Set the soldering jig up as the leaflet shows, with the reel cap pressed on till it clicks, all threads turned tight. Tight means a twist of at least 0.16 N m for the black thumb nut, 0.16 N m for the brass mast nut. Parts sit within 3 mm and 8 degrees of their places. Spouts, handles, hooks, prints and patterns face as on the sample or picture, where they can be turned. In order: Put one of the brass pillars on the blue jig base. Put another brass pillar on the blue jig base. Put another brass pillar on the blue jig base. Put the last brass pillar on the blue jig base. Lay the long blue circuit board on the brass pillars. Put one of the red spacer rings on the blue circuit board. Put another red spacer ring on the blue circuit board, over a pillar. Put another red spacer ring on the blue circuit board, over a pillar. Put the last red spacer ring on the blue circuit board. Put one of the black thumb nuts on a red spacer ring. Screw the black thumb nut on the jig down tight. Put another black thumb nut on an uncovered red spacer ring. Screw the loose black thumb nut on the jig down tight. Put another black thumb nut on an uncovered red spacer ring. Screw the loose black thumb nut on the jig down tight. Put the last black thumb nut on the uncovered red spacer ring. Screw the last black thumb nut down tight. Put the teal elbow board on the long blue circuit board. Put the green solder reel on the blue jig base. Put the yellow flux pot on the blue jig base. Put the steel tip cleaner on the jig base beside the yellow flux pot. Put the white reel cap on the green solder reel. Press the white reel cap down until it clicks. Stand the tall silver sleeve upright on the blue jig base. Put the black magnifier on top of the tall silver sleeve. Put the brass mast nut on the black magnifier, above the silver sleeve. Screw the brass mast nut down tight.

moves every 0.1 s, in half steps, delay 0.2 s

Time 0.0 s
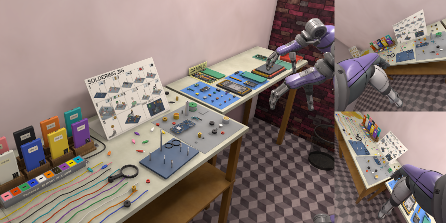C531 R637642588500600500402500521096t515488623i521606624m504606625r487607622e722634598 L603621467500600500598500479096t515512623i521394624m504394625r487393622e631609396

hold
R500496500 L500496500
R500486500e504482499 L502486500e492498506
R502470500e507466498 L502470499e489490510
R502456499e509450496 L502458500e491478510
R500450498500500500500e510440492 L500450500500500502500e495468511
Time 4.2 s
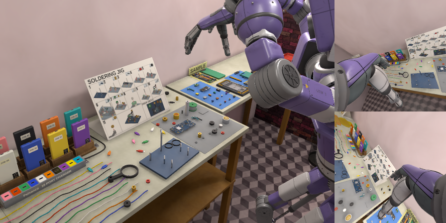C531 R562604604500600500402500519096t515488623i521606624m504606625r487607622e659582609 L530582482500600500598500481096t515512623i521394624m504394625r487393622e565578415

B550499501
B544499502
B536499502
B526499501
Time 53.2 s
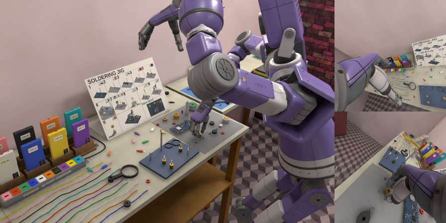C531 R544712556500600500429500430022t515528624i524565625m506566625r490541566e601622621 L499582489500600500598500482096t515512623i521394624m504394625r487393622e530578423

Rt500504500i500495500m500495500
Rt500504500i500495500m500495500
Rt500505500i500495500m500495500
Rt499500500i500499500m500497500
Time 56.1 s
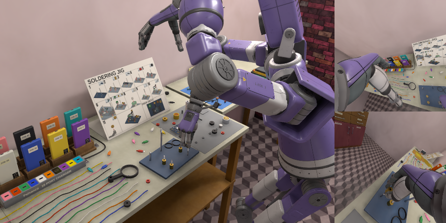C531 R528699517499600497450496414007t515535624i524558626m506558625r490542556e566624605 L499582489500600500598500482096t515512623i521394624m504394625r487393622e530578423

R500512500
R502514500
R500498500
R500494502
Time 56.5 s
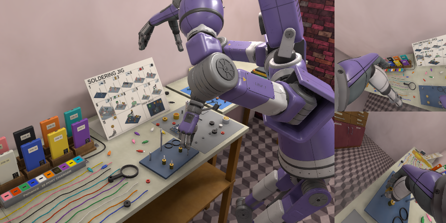C531 R528701517498600496450496414007t516536624i523558625m506558625r490543556e566626605 L499582488500600500598500482096t515512623i521394624m504394625r487393622e530578423

hold
hold
Rt500507497
hold
R500498500
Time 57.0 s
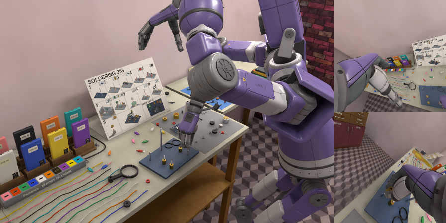C531 R528701517498600496450496414007t516535624i523558625m506558625r490543556e566626605 L498582489500600500598500482096t515512623i521394624m504394625r487393622e530578423

R500494500
R500490500
R500488500
R500490500
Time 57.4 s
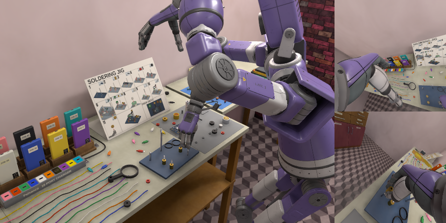C531 R528700517498600496450496414007t516535624i523557625m506558625r490543556e566625605 L498582489500600500598500482096t515512623i521394624m504394625r487393622e530578423

R500494500
Rt499507498m500496498
hold
hold
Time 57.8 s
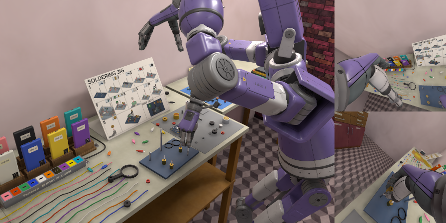C531 R528698517498600496450496414007t516535624i523557625m506558625r490543556e566624605 L499582489500600500598500482096t515512623i521394624m504394625r487393622e530578423

R502490509
R504482519501500502500
R508490535505500514500
R512508544510500525500
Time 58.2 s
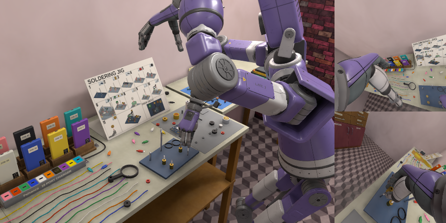C531 R528698518498600496450496414007t514535624i523557625m506558625r490543556e567624606 L498582489500600500598500482096t515512623i521394624m504394625r487393622e530578423

R515518549513500532500
R511518548513500532500
R511520548514502534500
R511522548514502534500
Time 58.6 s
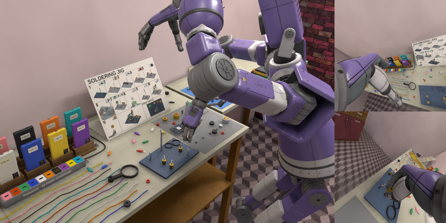C531 R530698526484599502451494413007t514535624i523557625m506558625r490543556e576626611 L499582489500600500598500482096t515512623i521394624m504394625r487393622e530578423

R513524548512502534500
R511524550512500534500
R512526546512500534500
R510526546512502534500
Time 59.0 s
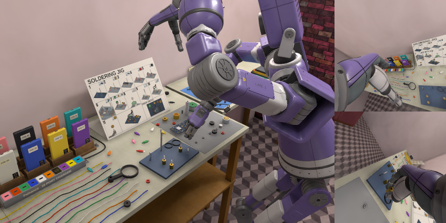C531 R531702537461591512451490413007t514535624i523557625m506558625r490543556e590632616 L498582489500600500598500482096t515512623i521394624m504394625r487393622e530578423

R509528547511502529500
R508530545510500525500e538508503
R508532537506498516500
R505530522
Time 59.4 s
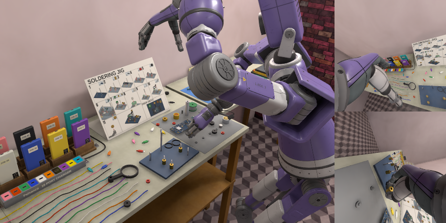C531 R533707547442579519453487413007t514535624i523557625m506558625r490543556e603636617 L499582489500600500598500482096t515512623i521394624m504394625r487393622e530578423

R502520511
hold
hold
hold
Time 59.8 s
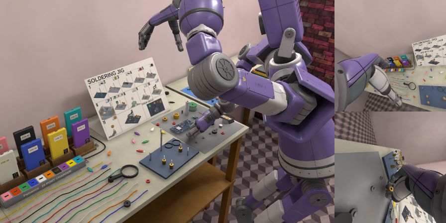C531 R534713552437575521455486412007t514535624i523557625m506558625r490543556e606637617 L498582489500600500598500482096t515512623i521394624m504394625r487393622e530578423

hold
R500500500
R500504500
R500510500
R500512500
R500510502
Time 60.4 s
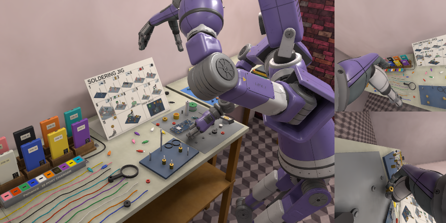C531 R534713552437574521455486412007t514535624i523557625m506558625r490543556e606637617 L499582489500600500598500482096t515512623i521394624m504394625r487393622e530578423

R500500502t501508498i500497499
hold
hold
hold
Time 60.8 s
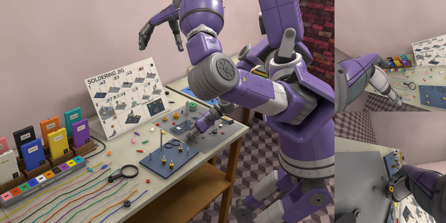C531 R534713552436574521455486412007t514535624i523556625m506557625r490543556e606638617 L499582488500600500598500482096t515512623i521394624m504394625r487393622e530578423

hold
hold
Rt501504499i500498500m500498499
Rt500501500i500499500m500499500
Rt500499500i500501500m500501500
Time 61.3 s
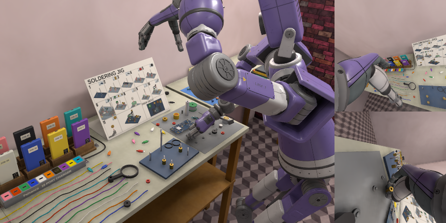C531 R533713552436574521455486412007t514535624i523556625m506557625r490543556e606638617 L499582489500600500598500482096t515512623i521394624m504394625r487393622e530578423

Rt500499500i500502500m500502500
R500500500t500498500i500503500m500503500
R500500500t500498500i500504500m500503500
Rt500493500i500511500m500508500r500499503
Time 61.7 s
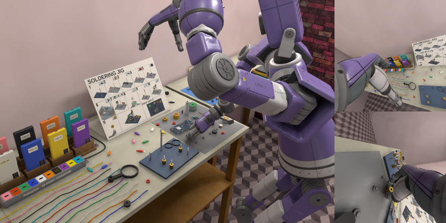C531 R534713552437574521455486412011t514533624i523557625m506559625r490543556e606638617 L499582489500600500598500482096t515512623i521394624m504394625r487393622e530578423

Rt501494500r500498506
Ri500506500r500497507
Rr500498506
Rr500499504
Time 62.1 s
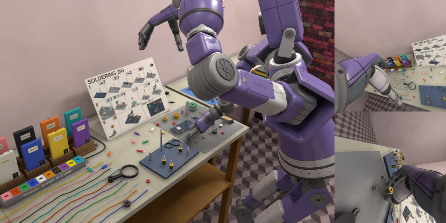C531 R534713552437574521455486412025t515527624i523567625m506567625r490542560e606638617 L499582489500600500598500482096t515512623i521394624m504394625r487393622e530578423

hold
R500496502499500494500m501500500
R498488501494498482500r500500501
R496482501490498471500
